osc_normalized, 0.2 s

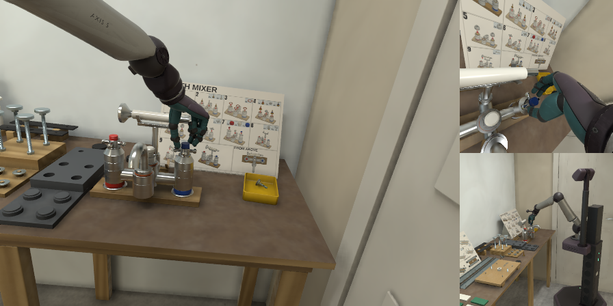R 645 -7 164, 6 2 -100, 89 -46 4, 31, tips 15 24 125, 24 70 126, 6 70 125, -10 41 62, -22 39 56. Base. Camera 35 -284 407, 90 23 -36, 29 -95 12

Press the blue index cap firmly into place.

[0.000, 0.000, 0.000, 0.000, 0.000, 0.000, 0.37, 0.000, 0.000, 0.000, 0.000, 0.000, 0.000, 0.000, -0.008, 0.000, 0.000, -0.002, 0.012, 0.000, 0.000, 0.000, 0.000, 0.000, 0.000]
